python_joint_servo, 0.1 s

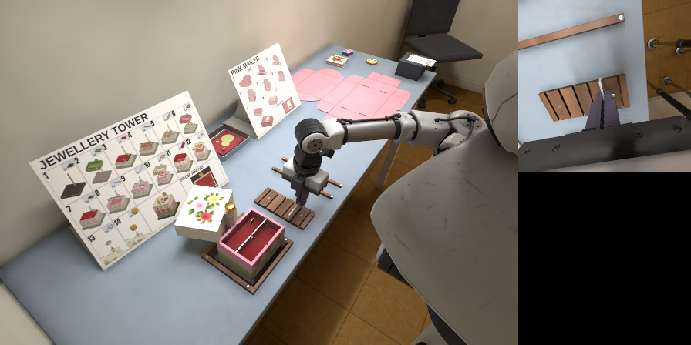R joints 70 98 -81 138 102 -90 136, 556 -1 851, -1 0 -100, -92 -39 1, 2. Torso joints 532. Base. Camera 112 413 1525, 62 -38 -69, -51 -86 1
arm.servo_j([1.223, 1.705, -1.418, 2.407, 1.783, -1.576, 2.368])
arm.gripper.move(0.002)
torso.move(0.532)
base.move(0.000, 0.000, 0.000)

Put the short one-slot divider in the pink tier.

arm.servo_j([1.186, 1.735, -1.317, 2.386, 1.877, -1.626, 2.298])
arm.gripper.move(0.000)
